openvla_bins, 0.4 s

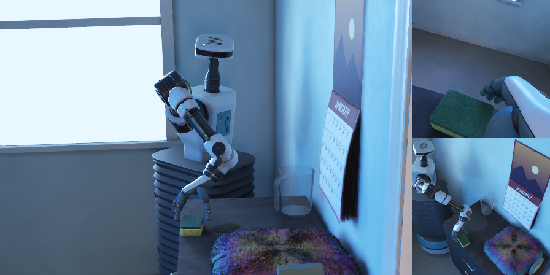R -44 253 1816, 0 99 -17, -100 1 9, 89, tips 15 -5 124, 21 99 126, 4 99 125, -12 100 122, -28 99 105. Camera 1605, -3 -97 -25

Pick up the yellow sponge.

128 133 129 128 128 128 154 128 141 128 128 116 128 128 113 128 128 113 128 129 115 131
